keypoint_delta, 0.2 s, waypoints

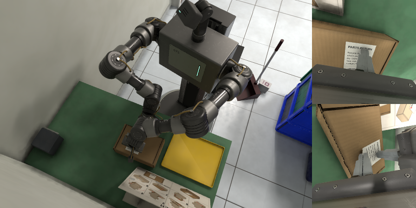R -83 1202 394, -24 77 -60, -29 -64 -71, 0. L -140 1213 334, -19 98 8, -90 -21 38, 0. Base. Camera 1310, -1 90 44, 100 1 0

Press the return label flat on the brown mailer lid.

R501499500 L500508501500500498500500498 B500500500
